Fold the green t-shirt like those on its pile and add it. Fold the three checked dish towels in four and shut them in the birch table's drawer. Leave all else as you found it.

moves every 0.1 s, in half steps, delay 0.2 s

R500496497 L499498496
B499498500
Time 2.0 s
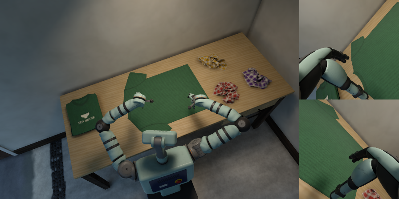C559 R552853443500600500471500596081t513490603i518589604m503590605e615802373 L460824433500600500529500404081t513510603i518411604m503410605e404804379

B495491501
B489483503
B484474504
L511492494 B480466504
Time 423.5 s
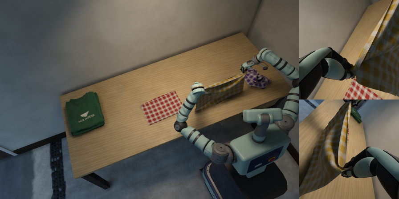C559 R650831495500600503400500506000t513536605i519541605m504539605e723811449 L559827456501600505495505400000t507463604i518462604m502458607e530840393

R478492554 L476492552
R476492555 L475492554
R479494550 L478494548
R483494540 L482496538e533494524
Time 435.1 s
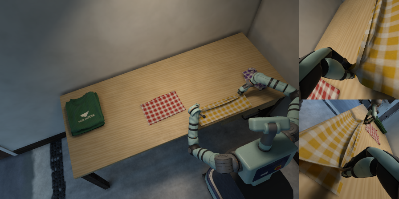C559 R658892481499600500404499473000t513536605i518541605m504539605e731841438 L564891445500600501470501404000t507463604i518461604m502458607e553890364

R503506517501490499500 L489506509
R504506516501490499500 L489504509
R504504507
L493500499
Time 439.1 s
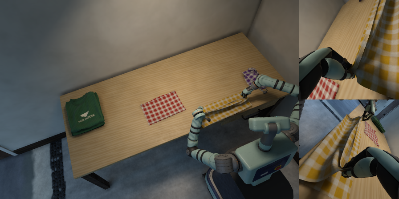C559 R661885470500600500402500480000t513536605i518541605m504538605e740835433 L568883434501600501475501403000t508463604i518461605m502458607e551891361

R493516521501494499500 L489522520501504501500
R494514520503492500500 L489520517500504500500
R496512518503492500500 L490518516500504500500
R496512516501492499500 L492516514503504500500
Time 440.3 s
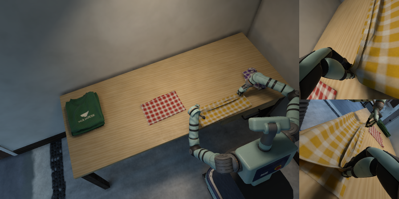C559 R658893479500600500405500469000t513537605i518541605m504538605e731842438 L565893443500600502469502405000t507463604i518461605m502458607e555892362

R504498501501504499500t504531484i496480489m501492494 L496500499t509471485i497518490m502513492
R504502504501508499500t502515493i498493496m500502498 L496502501t507486493i499506496m501503496
R507504507500512500500t500493499i499508500m500510499 L494504503500496500500t505507500i500490501m500491499
R511502511500516500500t501488500i500513501m500514501 L493504504500492500500t505514501i500484501m500488500
R514500517500520500500t500483500i500515500m501514500e504494499 L490502507500490500500t505516500i499483500m501487499e511502506
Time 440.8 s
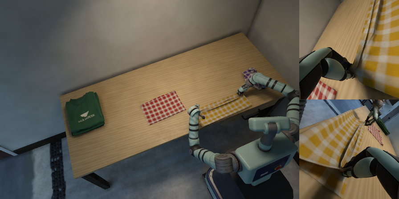C559 R659894480500600500403500474000t512537604i518544605m503542604e731842437 L564894444500600502471502404000t509464604i519458605m503455606e555892362

R516498521500522500500m501512501 L489502511500488500500t502512500i499489500
R519498527501524499500t500494499i500504499m500506500 L487500516500486500500t500504500i499496500m500496499
R520498531501524499500t500499500m500501500 L485496518501486501500
R523494534500524500500i500499500 L482494521501488501500i500501500
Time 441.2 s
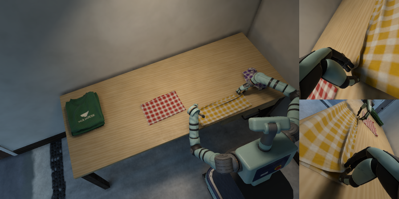C559 R663895486500600500400500490024t512522604i518558605m504558605e733840437 L562895447500600501479501402024t513479604i517442605m504443605e557892364

R524488535501526501500i500499500 L480492523501490499500
R519472530501530501500 L483476523501490499500
R513454521501532499500 L485458521501492501500
R499430510501532499500 L490434518501494501500
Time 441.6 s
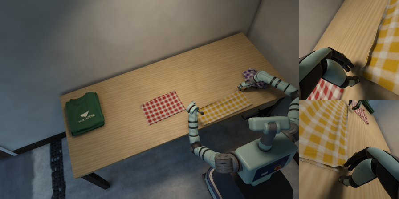C559 R667893494499600500401500511022t513522605i518557605m504557605e735839436 L558893452501600502488502401023t513478605i517443605m503443605e556889368

R484410499500532500500 L499414516500498500500
R467402488500530500500 L514402511
R457408481500528500500 L524404507e506450548
R470444485500518500500e492468503 L518440501e509470531
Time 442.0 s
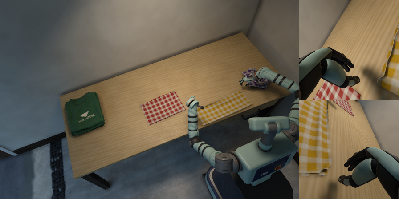C559 R664875494500600500406500534022t513522605i518557605m504557605e737829435 L558876457500600501490502401023t513478605i517443605m503443605e554879377

R490480493 L507478499
R497494497
hold
R500494497501502501500t500497500i500503500m500503500 L501494496t500503500i500497500m500497500
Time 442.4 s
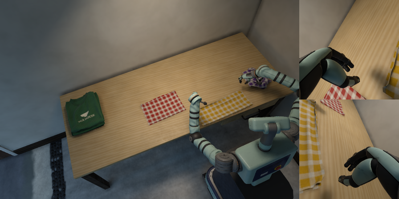C559 R661869493500600500409500542022t513522605i518557605m504557605e736824435 L560869457500600501490501401023t513478605i517443605m503443605e555875381

R499480496503514503500t500492500i500508500m500508500 L517478500503504500500t500508500i500492500m500493500
R496464493506526506500 L533462504504506499500
R497460492507530507500 L540456505504508499500
R499460493506530508500 L542456505504508499500
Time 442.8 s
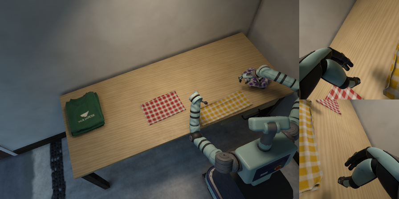C559 R660864492497600503416496553036t512515605i518564605m504564605e738822433 L565864458501600503487503401036t513485605i517436605m503437605e556873383

R499462493504530507500 L542460508504508499500
R499466493506532506500 L542462508506508500500
R500468492507532507500 L544466510506508500500
R500468492506530508500 L544468510504508499500
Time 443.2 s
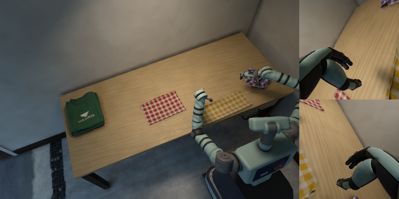C559 R660858492494600507429490569038t512514605i518565605m504564605e740818430 L574856461501600506481506402038t512486605i517435605m503436605e560868387

R501470490506530506500 L544470510506508497500e527484518
R501472490506532503500 L545474511506510497500e527486515
R503474491506532503500 L545476511507512499500e511482511
R504476490509532503500 L547476510507512499500e501478510
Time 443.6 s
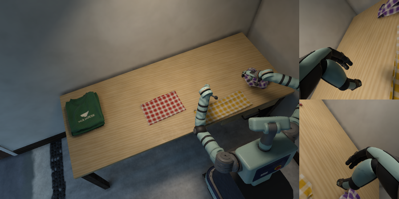C559 R660852490492599514448484584038t512514605i518565605m504565605e742815429 L584850464503600510475510404038t512486605i517435605m503436605e565864391

R507476490509532503500 L547478512506512497500e506480511
R508476489509530503500 L548480514506512497500e506478511
R510478490507530504500 L548484514506512497500e504478510
R510482490507530504500 L545486511506510497500e511484508
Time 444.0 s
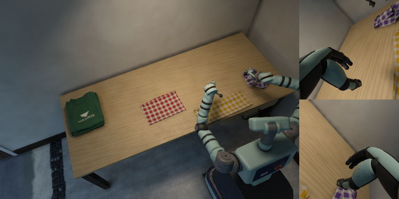C559 R662847489494597522469477592038t512514605i518565605m504565605e741813428 L595846467505599513466514407038t512486605i517435605m503436605e566859394

R504488493504518501500 L528492505504506499500
L508494500
hold
hold
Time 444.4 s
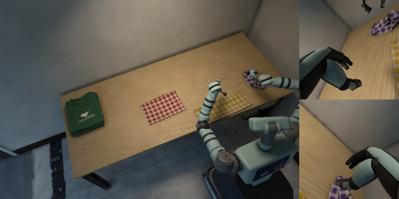C559 R664845488495597525483474595038t512514605i518565605m504565605e740812428 L601845470506599516462517409038t512486605i517435605m503436605e567857395

hold
hold
R500496494 L499496496
hold
L499496496
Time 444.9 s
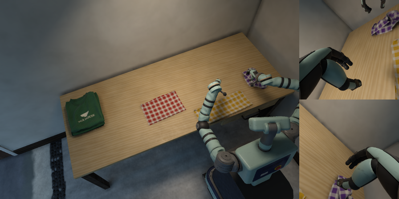C559 R664845488495597525483474595038t512514605i518565605m504565605e740812428 L601845470506599516462517409038t512486605i517435605m503436605e567857395

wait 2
R496500479497488497500 L503500494497502500500
R495502462491476494500 L506502491494502503500
R497502458489474494500 L508504489494502503500
R495504456490472496500 L510504490494502503500
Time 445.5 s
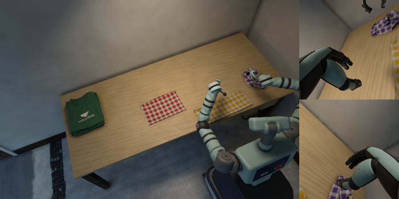C559 R663845485495597523476476594038t512514605i518565605m504565605e742811427 L601845469506599514461516409038t512486605i517435605m503436605e567857395

R495504456491472494500 L508504491493502504500
R495504456490472493500 L507504493492502503500e494488503
R497504458489472494500 L508504491493502501500e487486502
R494504458489472494500 L507504490494502503500e492488500
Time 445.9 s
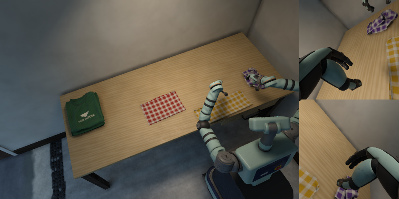C559 R663847476496599515456484589038t512514605i518565605m504565605e746811424 L604847468503600509459510409038t512486605i517435605m503436605e567855396

R494502458489472494500 L507504490494504503500e499490501
R497502458489472494500 L507504490493502501500
R495504456489472494500 L508504491492502503500
R495504459490474496500 L507504493494502503500
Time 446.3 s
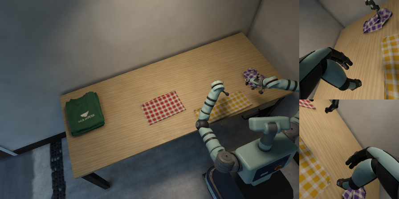C559 R662849467498600506438494578038t512514605i518565605m504565605e748810421 L605849466502600504458504410038t512486605i517435605m503436605e566853396

R497502475494484497500 L506500494
L501498496499500501500
L499496496
hold
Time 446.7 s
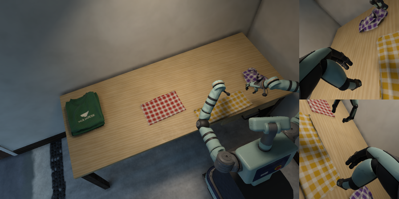C559 R661850460500600501427500568038t512514605i518565605m504565605e749811420 L607850465500600500457500410038t512486605i517435605m503436605e567852396

hold
B505494495
B514484486
B523473477
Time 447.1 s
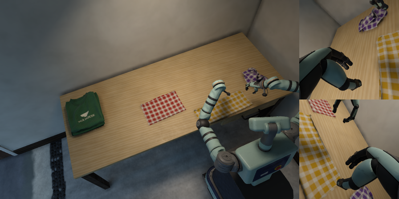C559 R662849461500600501427500568038t512514605i518565605m504565605e750811421 L608849466500600500456500410038t512486605i517435605m503436605e568852398

B529464470
B534457465
B536455462
B536456463
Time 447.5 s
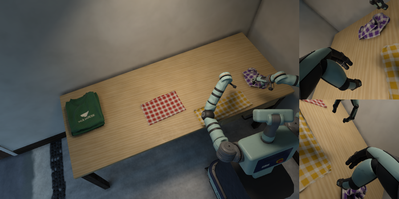C559 R684850477500600500433500574038t512514605i518565605m504565605e767811429 L630850487500600500449500414038t512486605i517435605m503436605e584852422

B532460467
B526468473
B518478481
B509489490
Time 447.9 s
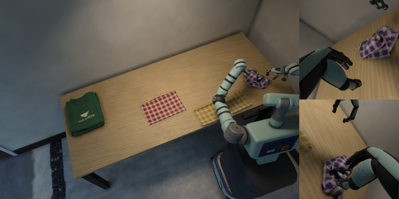C559 R711850493500600500441500581038t512514605i518565605m504565605e788810436 L658850508499600500440499420038t512486605i517435605m503436605e605852447

hold
hold
hold
hold
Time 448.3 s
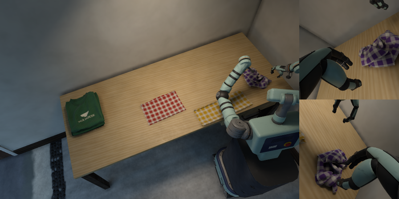C559 R714849494500600501442500582038t512514605i518565605m504565605e792810437 L662849510500600500439500421038t512486605i517435605m503436605e609852451

hold
hold
hold
hold
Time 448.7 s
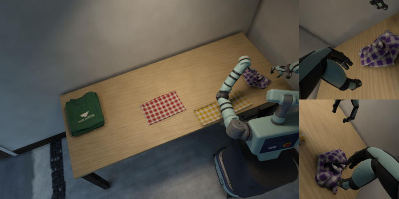C559 R715850494500600500443500582038t512514605i518565605m504565605e792811437 L663850511499600500439499421038t512486605i517435605m503436605e609852451

hold
hold
Le480484503
L500496497e452458503
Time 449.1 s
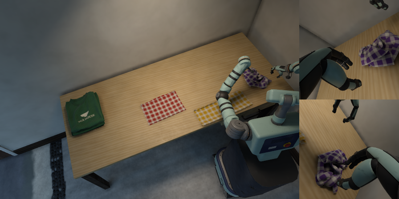C559 R715850494500600500442500582038t512514605i518565605m504565605e792811437 L662850510500600500439500421038t512486605i517435605m503436605e609852451

Le439440502
Le445432499
Le453430496
Le462426493
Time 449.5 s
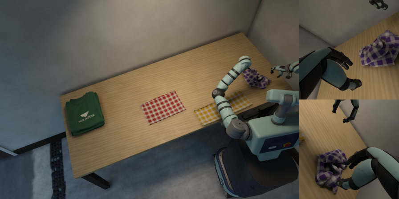C559 R715850494500600500442500582038t512514605i518565605m504565605e792811437 L663850510499600500439499421038t513486605i517435605m503436605e598840452

Le470424490
L499496496e480422489
Le486424486
L497496497e494442489
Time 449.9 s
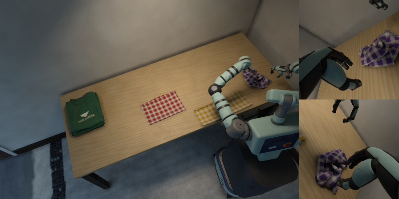C559 R715850494500600500442500582038t512514605i518565605m504565605e792810437 L663850510499600500439500421038t513486605i517435605m503436605e590823449

Le501474496
hold
hold
hold
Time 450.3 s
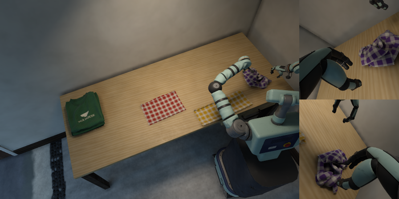C559 R715850494500600500442500582038t512514605i518565605m504565605e792811437 L662850510500600500439500421038t513486605i517435605m503436605e589815448

L496520499508508491500
L494542500515516484500
L492550500518518481500
L493550499520518480500
L494548497520516480500
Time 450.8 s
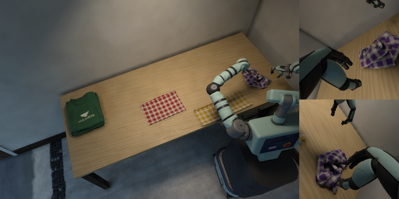C559 R715850494500600500442500582038t512514605i518565605m504565605e792811437 L662856511507599507434510426038t513486605i517435605m503436605e583825446

L496548496518518481500
L497546497517518480500
L499546499515518479500
L501546499515518479500
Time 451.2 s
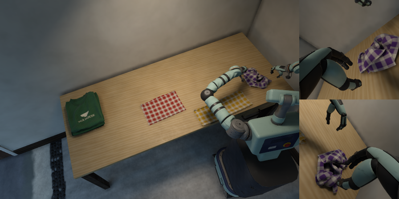C559 R715850494500600500442500582038t512514605i518565605m504565605e792811437 L662867511523595519427530438038t513486605i517435605m503436605e576840443

L503546500515518479500
L507544501514520480500
L507540501514518480500
L504524499510510487500
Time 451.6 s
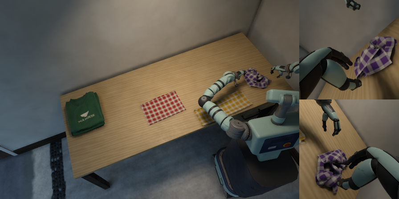C559 R715850494500600500442500582038t512514605i518565605m504565605e792811437 L663877512541588525426548453038t513486605i517435605m503436605e576856439

hold
hold
L500496497
L504496496t500495500i500502500m500502500
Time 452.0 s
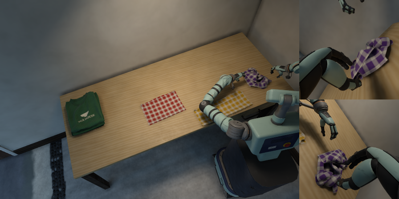C559 R715850494500600500442500582038t512514605i518565605m504565605e792811437 L664882512549583527427556460038t513486605i517435605m503436605e578863437

L524500490501502496500t500494500i500505500m500505500
L545502483503504491500
L551504480506504491500t500499500i500502500m500501500
L548504483507504490500t501493499i500504500m500501500
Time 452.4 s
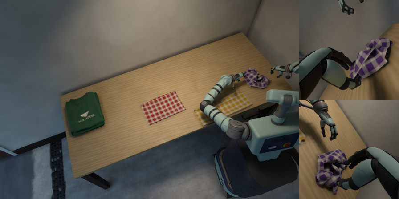C559 R715850494500600500442500582038t512514605i518565605m504565605e792811437 L668883511551582526428558461030t513482605i517438605m503439605e581865438

L545506488506504491500t500499500i500502500m500501500
L540506494503502491500t500495499i500503500
L534504497504502493500t500502500i501500500
L530506498503504494500
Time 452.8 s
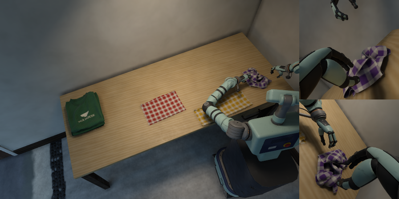C559 R715850494500600500442500582038t512514605i518565605m504565605e792811437 L679884509557577528431564466024t513478604i517442605m503441605e587871438

L528506500503504494500i500499500
L524506501503502494500
L520504503
L520502503
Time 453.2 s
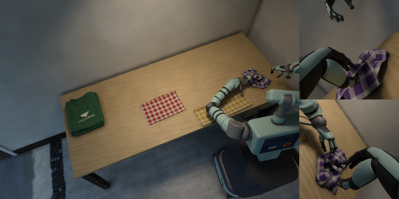C559 R715850494500600500442500582038t512514605i518565605m504565605e792811437 L686886509561574528433567469025t513479604i518441605m503441605e594875438

L517500503
L514500503
hold
hold
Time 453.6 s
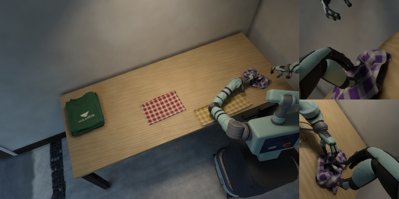C559 R715850494500600500442500582038t512514605i518565605m504565605e792811437 L690888511562573528433568469026t513479604i518441605m503441605e598876439

hold
Lt500496500i500505500m500504500
hold
Lt500496500i500505500m500504500
Lt500496500i500505500m500504500
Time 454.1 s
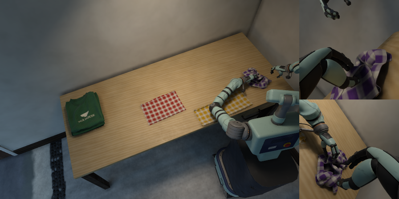C559 R715850494500600500442500582038t512514605i518565605m504565605e792811437 L691888511562573528433568469020t513477604i518445605m503444605e598876439

Li500505500m500504500
Lt500496500i500505500m500504500
Lt499496500i500505500m500505500
L500496497500502500500t499496500i500505500m500505500
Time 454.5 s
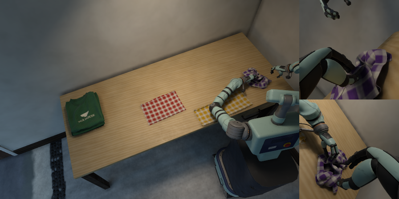C559 R715850494500600500442500582038t512514605i518565605m504565605e792811437 L691888511562573528433568469012t513474604i518450605m503448605e598876439

Lt500496500i500506500m500505500
Lt500496500i500506499m500505500
Lt500496500i500506499m500505500
Lt500495500i500506498m500505500
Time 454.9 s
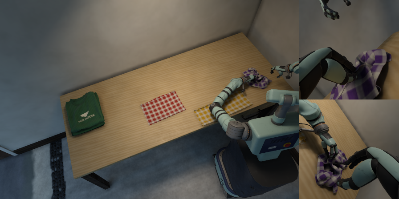C559 R715850494500600500442500582038t512514605i518565605m504565605e792811437 L691888511562573527433568470002t513469604i518455606m503454605e599876439

L497496497t500494500m500505500
Lt500493500m500505500e501494501
Lt501491497m501503498
Lt503478491i498513494m501507496
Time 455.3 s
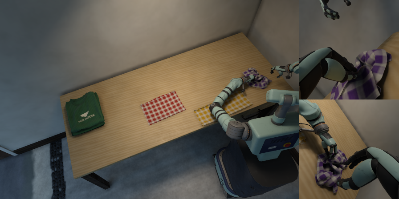C559 R715850494500600500442500582038t512514605i518565605m504565605e792811437 L691888511562573527433568470000t512468606i519458605m503459606e599875439

Lt504466484i496521489m502512493
Lt505464482i497523487m501513493
hold
Lt506468483
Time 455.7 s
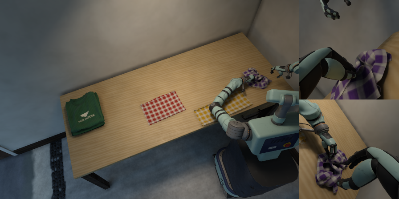C559 R715850494500600500442500582038t512514605i518565605m504565605e792810437 L691888511562573528433568470000t511464605i517458605m503461605e599875439

Li496521488
hold
Lm501514492
hold
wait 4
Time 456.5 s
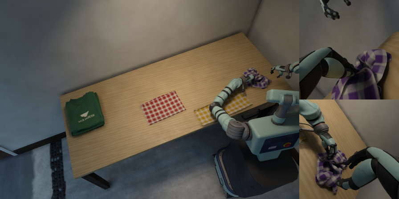C559 R715850494500600500442500582038t512514605i518565605m504565605e792810437 L691888511562573527433568470000t511461604i518461605m503459607e599875439

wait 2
R500502492506498503500 L497484497
R501508487510496507500 L496474499499500504500
R500508486511496508500 L494468500
R500510486511496508500 L493464501499500504500
R500510486510496507500 L493462501497498506500
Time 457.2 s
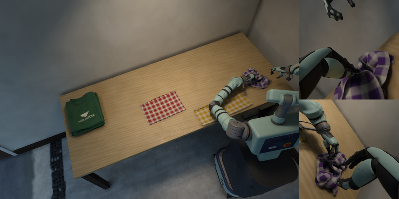C559 R715852493496600506441493580038t512514605i518565605m504565605e794811433 L690884511561575527432566469000t511461604i518461605m503459607e597871441

R500510486509496508500 L490460501496498507500
R500510486510496510500 L489456503496498510500
R498510484513494510500 L486452503496498510500
R498512484511494508500 L486450503494498511500
